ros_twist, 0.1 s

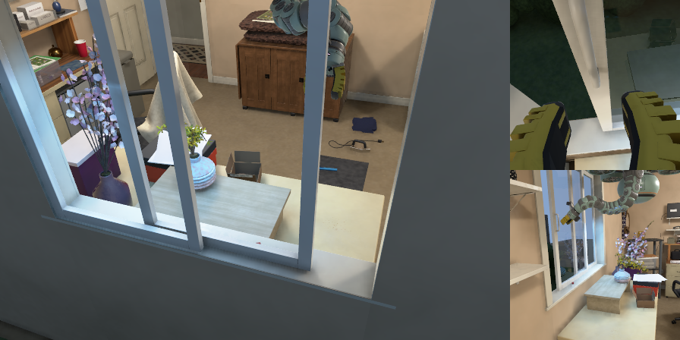R 445 -449 776, 0 -79 -61, -100 -1 1, 43. Camera 613 -1366 1216, -29 75 -59, 94 34 -3

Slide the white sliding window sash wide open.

twist: {linear: {x: -0.003, y: -0.022, z: 0.000}, angular: {x: 0.00, y: 0.00, z: 0.00}}
gripper: {position: 0.041}
